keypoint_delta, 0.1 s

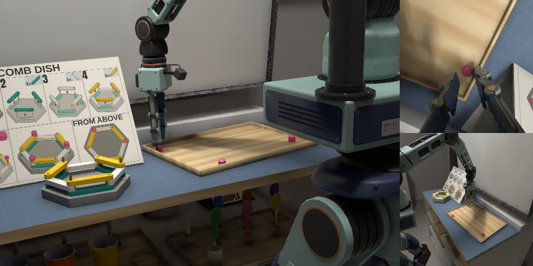R -126 357 1356, 0 100 0, -28 0 -96, 27. Base. Camera 416, -1 26 97, 100 4 0

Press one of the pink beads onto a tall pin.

R499501500493500500508500497
